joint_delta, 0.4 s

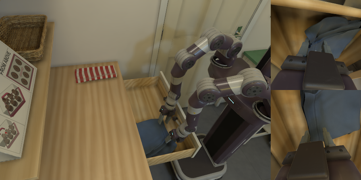R joints -7 66 49 74 -27 -27 -61, 382 -103 725, 24 24 -94, 97 3 26, 46. L joints -23 73 32 82 -8 -25 117, 384 40 725, 24 -16 -96, 97 -3 25, 46. Torso joints 820. Base. Camera 813 518 1755, -22 -66 -72, -97 24 7

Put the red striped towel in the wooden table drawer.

R504467472562421543579500 L505463484547405553593500 B500500500
